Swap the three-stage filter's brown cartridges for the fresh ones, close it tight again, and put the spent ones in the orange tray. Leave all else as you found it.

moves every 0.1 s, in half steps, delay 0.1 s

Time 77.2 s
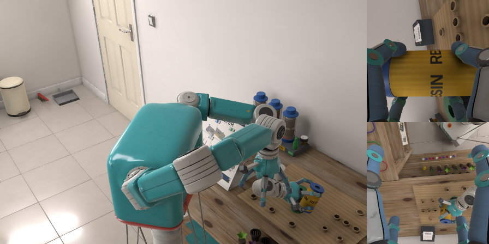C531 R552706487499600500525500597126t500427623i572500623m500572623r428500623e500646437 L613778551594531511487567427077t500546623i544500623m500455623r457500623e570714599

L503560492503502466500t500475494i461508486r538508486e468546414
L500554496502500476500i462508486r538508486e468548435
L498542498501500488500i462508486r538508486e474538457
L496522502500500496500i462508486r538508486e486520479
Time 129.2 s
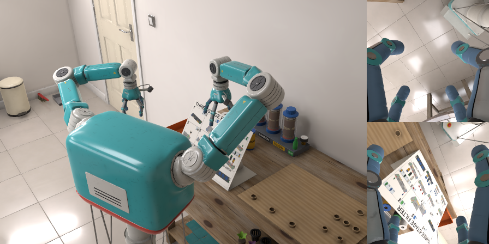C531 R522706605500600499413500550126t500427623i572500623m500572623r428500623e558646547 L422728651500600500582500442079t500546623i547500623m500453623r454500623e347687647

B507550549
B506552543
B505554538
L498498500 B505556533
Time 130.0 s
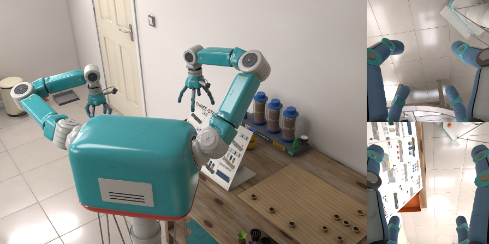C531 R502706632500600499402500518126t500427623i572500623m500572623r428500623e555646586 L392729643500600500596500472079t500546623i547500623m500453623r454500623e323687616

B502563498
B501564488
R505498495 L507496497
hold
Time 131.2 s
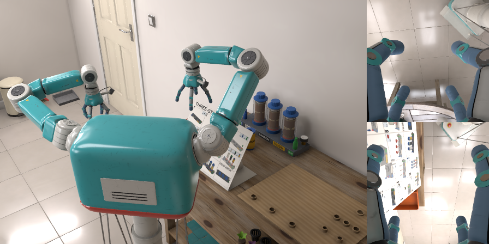C531 R501706633500600499402501518126t500427623i572500623m500572623r428500623e555646585 L391729643500600500596499473080t500546623i547500623m500453623r454500623e324687618

B504500508
B512500519
B523500530
B532500530
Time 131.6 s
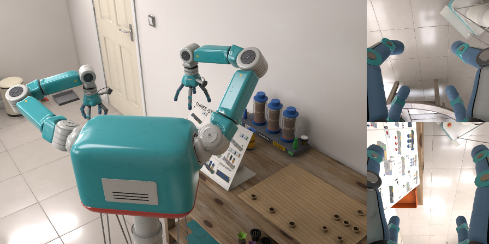C531 R496706638500600500401500512126t500427623i572500623m500572623r428500623e553646598 L386728642500600500598500479080t500546623i547500623m500453623r454500623e320687614

L500500506 B539500541
R501498502 B546501555
B551503560
B553505562
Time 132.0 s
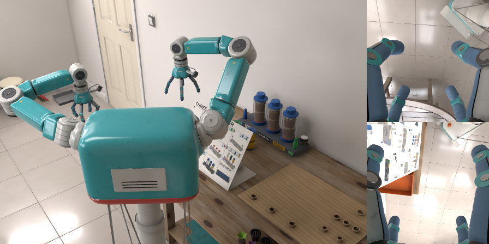C531 R483706664500600500400500496126t500427623i572500623m500572623r428500623e544646635 L373728649500600500600500494080t500546623i547500623m500453623r454500623e312687610

B554506563
R501498498 L501498498 B553508556
B550509545
B544511537
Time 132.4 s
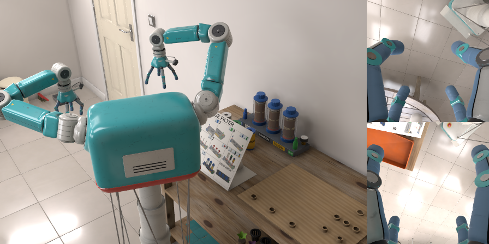C531 R457706693501600500404500472126t500427623i572500623m500572623r428500623e524646679 L354729654500600500598500518080t500546623i547500623m500453623r454500623e304687601

B536512528
B528514517
R505496494 L504496496 B519515503
B508516490
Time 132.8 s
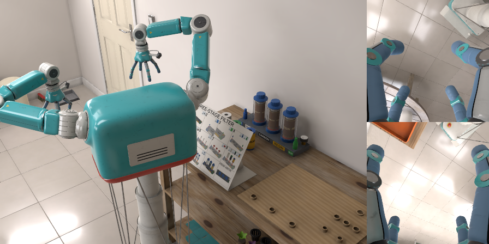C531 R439706710501600499409501459126t500427623i572500623m500572623r428500623e510646702 L342729656501600500595499532080t500546623i547500623m500453623r454500623e301687597

hold
L506494494
hold
hold
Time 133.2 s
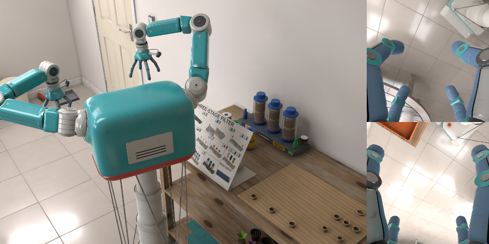C531 R441706710500600500408500462126t500427623i572500623m500572623r428500623e512646700 L343728660500600500596500529080t500546623i547500623m500453623r454500623e300687603

hold
hold
hold
hold
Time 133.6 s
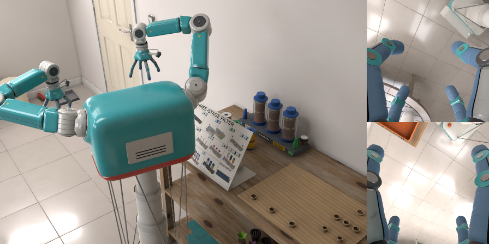C531 R441706711501600500408500462126t500427623i572500623m500572623r428500623e512646700 L343729660500600500596500529080t500546623i547500623m500453623r454500623e300687603

hold
B500500500
E490496
E469488
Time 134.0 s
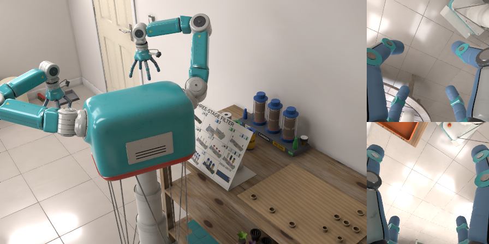C531 R441706711501600500407500462126t500427623i572500623m500572623r428500623e512646700 L343729661500600500596500529080t500546623i547500623m500453623r454500623e300687604

E439477
E408465
E380455
R499498502 L500498500 E360447
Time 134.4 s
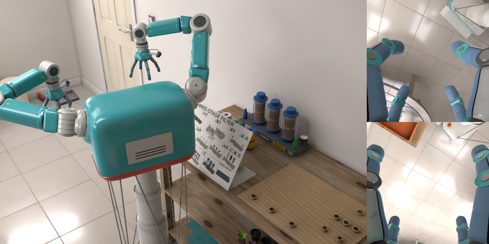C531 R442706710501600500407500462126t500427623i572500623m500572623r428500623e513646700 L343728660500600500596500529080t500546623i547500623m500453623r454500623e300687603

E348442
E347442
E355445
E373452
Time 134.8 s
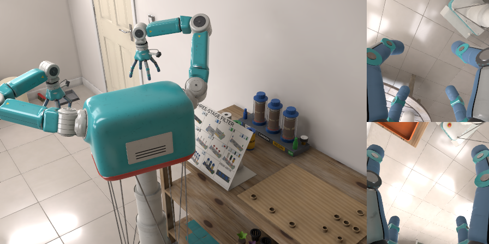C531 R441706710501600500407500462126t500427623i572500623m500572623r428500623e513646700 L343729660500600500596500529080t500546623i547500623m500453623r454500623e300687603

E399462
E431474
hold
L502498499
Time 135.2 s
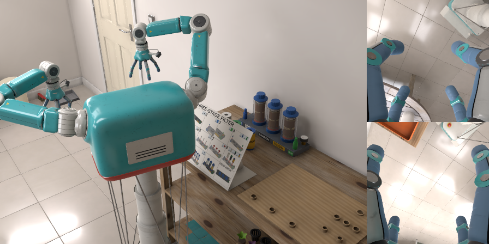C531 R441706711501600500408500462126t500427623i572500623m500572623r428500623e512646700 L343729660500600500596500529080t500546623i547500623m500453623r454500623e300687603

hold
R502498499
hold
hold
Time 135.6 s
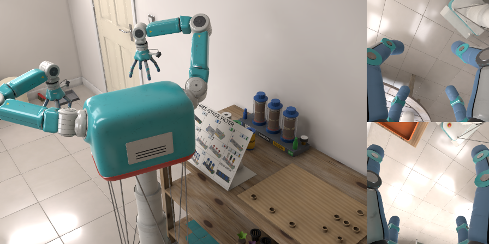C531 R441706710501600500408500462126t500427623i572500623m500572623r428500623e512646700 L343729660500600500596500529080t500546623i547500623m500453623r454500623e300687603

hold
R503498500
R515496503502504499500
R538492511506512498500e529490485
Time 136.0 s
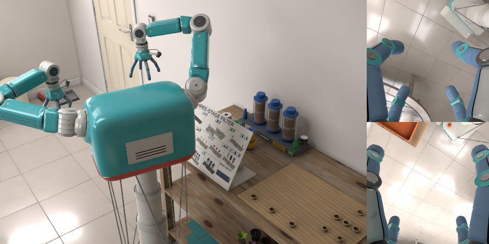C531 R442706711501600500407501462126t500427623i572500623m500572623r428500623e514646700 L343729660500600500596500529080t500546623i547500623m500453623r454500623e300687603

R565488519509522496500e549484475
R591488521509528496500e567486466
R609492518509534496500e584490459
R618496510506538498500e595498453
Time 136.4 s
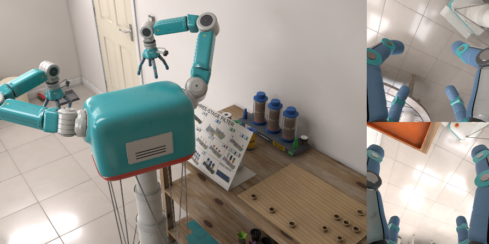C531 R458705715504600506402505479126t500427623i572500623m500572623r428500623e528643692 L343729660501600500596499529080t500546623i547500623m500453623r454500623e300687603

R620504499503538500500e600510449
R612514485500536503500e595522450
R597524476495534504500e586532455
R578530471494528505500e574536461
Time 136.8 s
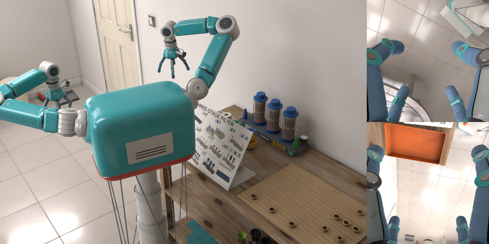C531 R483707714504600506400504508126t500427623i572500623m500572623r428500623e549648682 L343729660501600500596499529080t500546623i547500623m500453623r454500623e300687603

R555530470494520505500e558536471
R537524472494514505500e543532480
R521514481495508504500e526522488 L499498498
R508506491
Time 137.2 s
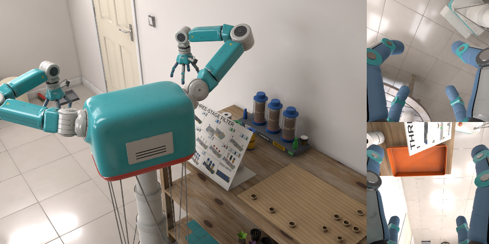C531 R494713708500600501402500522126t500427623i572500623m500572623r428500623e559655677 L343729660500600500596500529080t500546623i547500623m500453623r454500623e300687603

R502500496
hold
hold
hold
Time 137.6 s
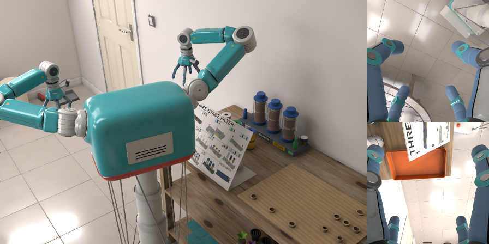C531 R494714708500600500402500522126t500427623i572500623m500572623r428500623e560655676 L343729660500600500596500529080t500546623i547500623m500453623r454500623e300687603

hold
hold
R500496497
hold
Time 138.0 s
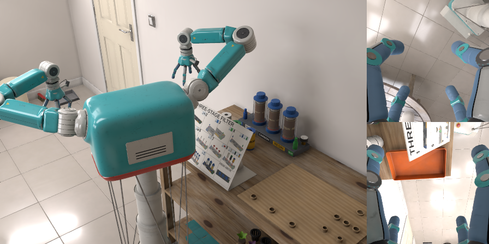C531 R494714708500600500402500522126t500427623i572500623m500572623r428500623e560655676 L343729660500600500596500529080t500546623i547500623m500453623r454500623e300687603

hold
R500494500
R500482500
R500468497e500502500
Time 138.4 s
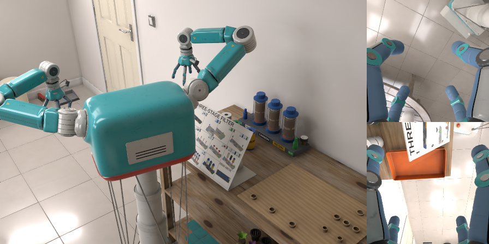C531 R494713708500600500402500522126t500427623i572500623m500572623r428500623e560655676 L343729660500600500596500529080t500546623i547500623m500453623r454500623e300687603

R500454497e501504502
R502448499e500502503
R502456499e498500504
R500470497
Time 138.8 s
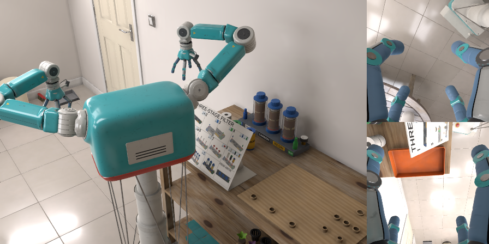C531 R494703708500600500402500522126t500427623i572500623m500572623r428500623e560655677 L343728660500600500596500529080t500546623i547500623m500453623r454500623e300687603

R502484499
hold
hold
hold
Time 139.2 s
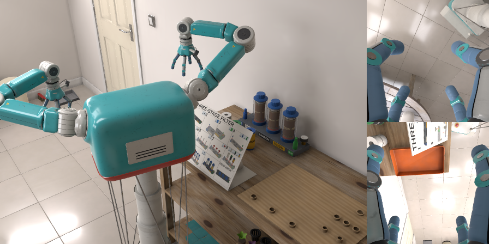C531 R494701708500600500402500522126t500427623i572500623m500572623r428500623e559655677 L343729660500600500596500529080t500546623i547500623m500453623r454500623e300687603

R499484498
R500468497
R500454497e495496504
R502448499e493498508
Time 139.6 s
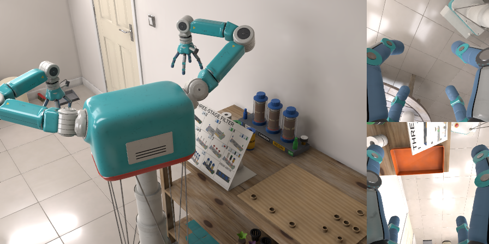C531 R494696708500600500402500522126t500427623i572500623m500572623r428500623e559654677 L343729660500600500596500529080t500546623i547500623m500453623r454500623e300687603

R502456499e492496506
R499470498
R499484498
hold
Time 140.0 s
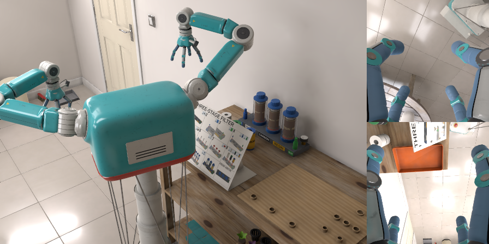C531 R494689708500600500402500522126t500427623i572500623m500572623r428500623e557653677 L343729660500600500596500529080t500546623i547500623m500453623r454500623e300687603

hold
hold
R509520516t500508500i492500500m500492500r508500500
R519542535t500512500i488500500m500488500r512500500
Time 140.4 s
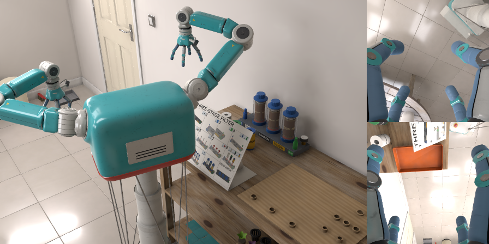C531 R494689708500600501402500522126t500428623i572500623m500572623r428500623e558654678 L343729660500600500596500529080t500546623i547500623m500453623r454500623e300687603

R530560550t500511500i489500500m500489500r511500500
R536568558500502500500t500509499i490500499m500490499r510500499
R542570558t500506500i490500500m500490500r510500500
R545570556t500505500i489500500m500489500r511500500
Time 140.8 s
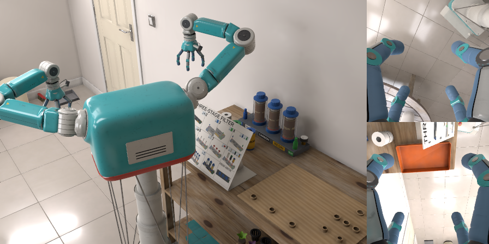C531 R501703719500600500403500523102t500442623i557500623m500557623r443500623e561661680 L343729660500600500596500529080t500546623i547500623m500453623r454500623e300687603

R550568555t500505500i488500500m500488500r512500500
R554566554t500506500i489500500m500489500r511500500
R556564553500502500500t500508500i489500500m500489500r511500500
R557564552500504500500t500508500i495500500m500495500r505500500
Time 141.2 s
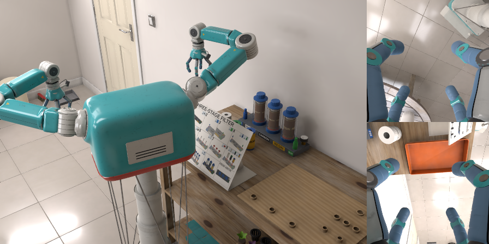C531 R512718732500600499403500523082t500449623i544500623m500544623r456500623e563666681 L343729660500600500596500529080t500546623i547500623m500453623r454500623e300687603

R563560550502506499500t500509500i495500500m500495500r505500500
R569556548502510499500t500509500i496500500m500496500r504500500
R576552543502516499500t500503500i493500499m500493499r507500499
R579548538503520500500t500515497i475500493m500475493r525500493
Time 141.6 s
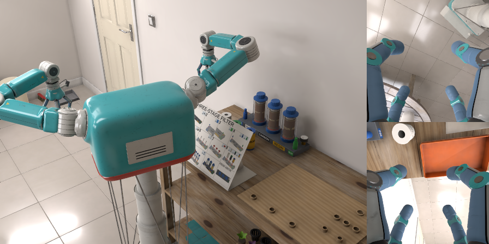C531 R526732743500600499404500529065t500460623i538500623m500538623r462500623e564670682 L343729660500600500596500529080t500546623i547500623m500453623r454500623e300687603

R584544531501522502500t500505499i494500499m500494499r506500499e512526499
R589540521500526500500t500501500i506500501m500506501r494500501
R594532501502530499500
R593524484502532499500t500497501
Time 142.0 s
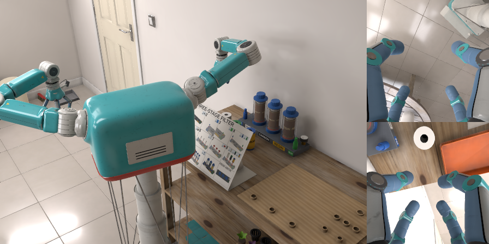C531 R545742749500600499411500546053t500465623i531500622m500531622r469500622e568675680 L343729660500600500596500529080t500546623i547500623m500453623r454500623e300687603

R594516469500532500500
R597510462500532500500
R595508460500534500500
R595506460500534500500
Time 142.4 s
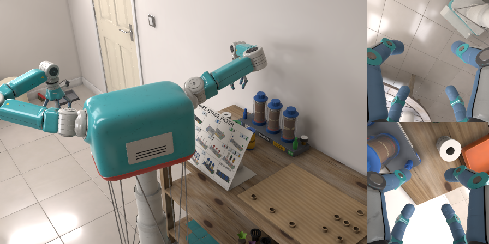C531 R566746743500600500425500567060t500463623i536500623m500536623r464500623e574679670 L343729660500600500596500529080t500546623i547500623m500453623r454500623e300687603

R595504460500534500500
R594502459499534498500
R593500454499534498500
R588498451500532500500e514516462
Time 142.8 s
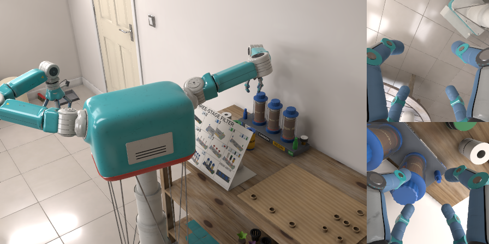C531 R587747734500600499445500584060t500463623i536500623m500536623r464500623e577682662 L343729660500600500596500529080t500546623i547500623m500453623r454500623e300687603

R584498441500532500500e514520456
R578500433500532500500
R574500426502532499500
R570498424500532500500
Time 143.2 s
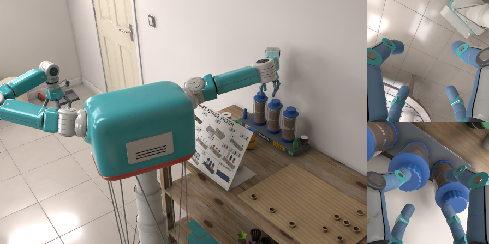C531 R605747721500600500467500595060t500463623i536500623m500536623r464500623e580685651 L343729660500600500596500529080t500546623i547500623m500453623r454500623e300687603

R567498424499530498500e507512457
R567500426499526498500e504514459
R560500440500520500500e502510473
R548500454500514500500e502508486
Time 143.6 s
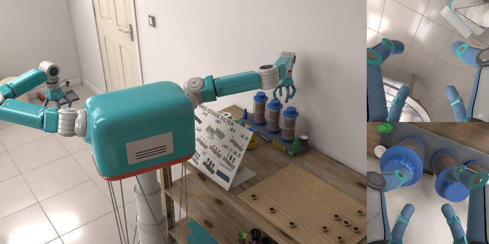C531 R620747705500600500488500599060t500463623i536500623m500536623r464500623e581688643 L343729660500600500596500529080t500546623i547500623m500453623r454500623e300687603

R526500475e501502494
hold
hold
hold
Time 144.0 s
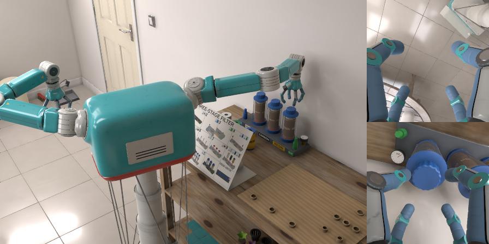C531 R625747700500600500492500600060t500463623i536500623m500536623r464500623e581688642 L343729660500600500596500529080t500546623i547500623m500453623r454500623e300687603

R500524497
R504548495
R503550498
R502538499500502500500t500504500i496500500m500496500r504500500
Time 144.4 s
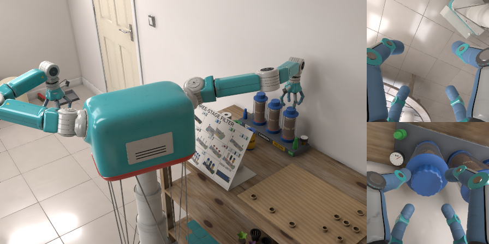C531 R625754699500600500492500600060t500463623i536500623m500537623r464500623e582690643 L343729660500600500596500529080t500546623i547500623m500453623r454500623e300687603

R500526500t500505500i490500500m500490500r510500500
R500516500t500505500i495500500m500495500r505500500e501512502
Rt500505500i495500500m500495500r505500500
R500502497t500505500i497500500m500496500r499500500
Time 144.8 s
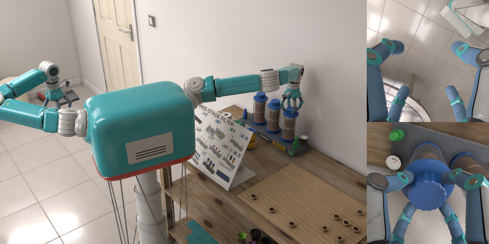C531 R625760700500600500493500600049t500468623i530500623m500530623r469500623e582692643 L343729660500600500596500529080t500546623i547500623m500453623r454500623e300687603

Rt500504499i494500499m500494499r506500499
Rt500513495i480500492m500480492r521500492
Rt500522489i469500483m500467482r534500482
Rt500522489i468500482m500466481r534500481
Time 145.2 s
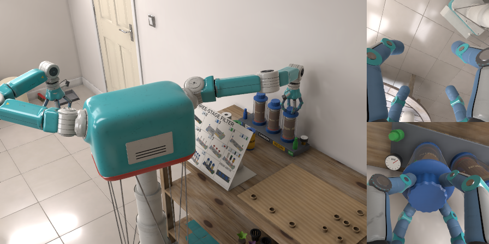C531 R625760700500600500493500600042t500473622i527500622m500528623r471500623e582692643 L343729660500600500596500529080t500546623i547500623m500453623r454500623e300687603

R499496498500496500500t500520490i471500484m500469483r531500483
R499496498500482500500t500519491i471500485m500469484r531500484
R500496500500466500500
R500496500500444500500i471500484m500469483r532500483
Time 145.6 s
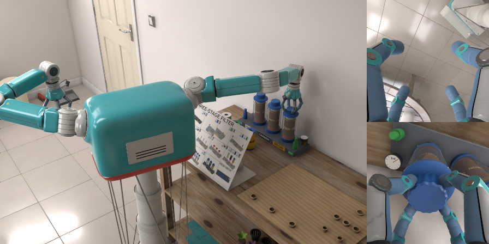C531 R625760700500600500485500599041t500473622i526500622m500527622r472500622e582692643 L343729660500600500596500529080t500546623i547500623m500453623r454500623e300687603

R499496498500426500500e500506497
R499496498500414500500
R500496500500410500500
R500496500500410500500e499506498
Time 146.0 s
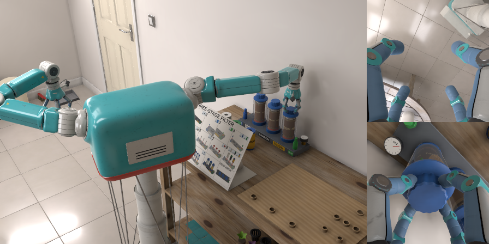C531 R625760700500600500435500576041t500473622i526500622m500527622r472500622e582692643 L343729660500600500596500529080t500546623i547500623m500453623r454500623e300687603

R499496498500408500500
R499496498500408500500e500510493
R499496498500408500500t500520490i470500483m500468482
R497496500500408500500
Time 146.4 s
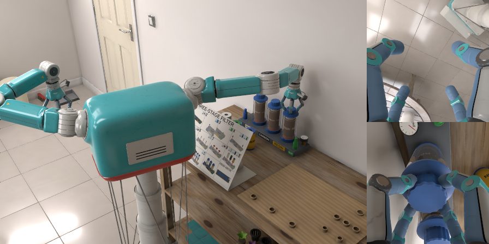C531 R625760699500600500401500517041t500473622i526500622m500527622r472500622e582694643 L343728660500600500596500529080t500546623i547500623m500453623r454500623e300687603

R497496500500408500500e499508496
R497496500500408500500t500521490i469500483r533500482
R497496500501416502500t500517493i475500488m500474488r527500488
R497496500500446500500t500506498i491500497m500491497r510500497
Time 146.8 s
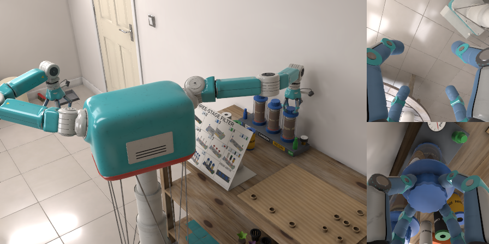C531 R625760699500600500413500451041t500473622i526500622m500527622r472500622e582695643 L343728660500600500596500529080t500546623i547500623m500453623r454500623e300687603

R497496500500480500500t500499500i501500500m500501500r499500500
R497496500500498500500t500498500i502500500m500502500r498500500
R497496500500512500500t500497500i502500500m500503500r497500500
R497496500500546500500t500497500i503500500m500504500r496500500
